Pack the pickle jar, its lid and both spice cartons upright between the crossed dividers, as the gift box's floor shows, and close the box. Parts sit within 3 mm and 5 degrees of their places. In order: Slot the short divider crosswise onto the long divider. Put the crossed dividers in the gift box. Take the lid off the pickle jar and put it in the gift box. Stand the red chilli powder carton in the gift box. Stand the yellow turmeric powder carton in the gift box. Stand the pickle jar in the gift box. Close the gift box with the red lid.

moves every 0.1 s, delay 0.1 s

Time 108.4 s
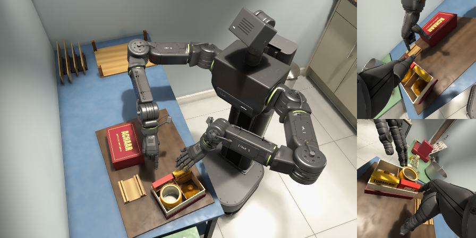C553 R473756396506600500505500400061t513489603i513589604m505537563r492534556l482532550e459699493 L517748393522597511593476528025t547413563i522379581m504371585r485379582l466397572e593692354

R427507531500490500500 L450511563500500493500e418482541
R428507530500490500500 L450511563501500493500e423489547
R429507530500490500500 L450511562501500493500e428497552
R429507530500490500500 L450511562501500493500e433509555
R430507529500490500500 L451511561501500493500e438520557
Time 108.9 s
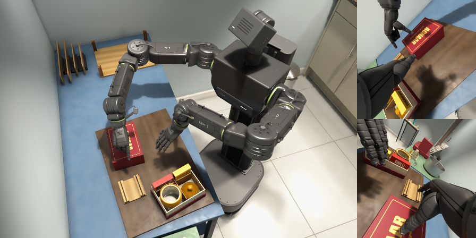C553 R443759409507600501519500402061t513489603i513589604m505537563r492534556l482532550e459707500 L496752418533594511589465528025t547413563i522379581m504371585r485379582l466397572e561688373

R432507528500490501500 L453511560502500494500e445523560
R445505523500491501500 L461509551502500495500e457523554
R459504517501493501500 L471507538e470516544
R478502510 L484503522501500498500e483511528
R491500504 L494501510
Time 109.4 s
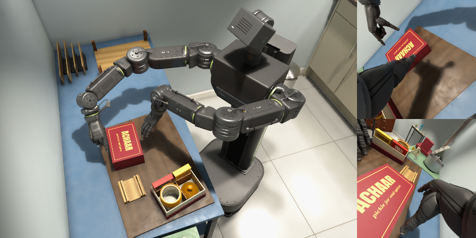C553 R420762418508600502530499404061t513489603i513589604m505537563r492534556l482532550e459712491 L480756438540591512586458528025t547413563i522379581m504371585r485379582l466397572e544695393

hold
L501499500
hold
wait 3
R503498499
R504498498 L502499499
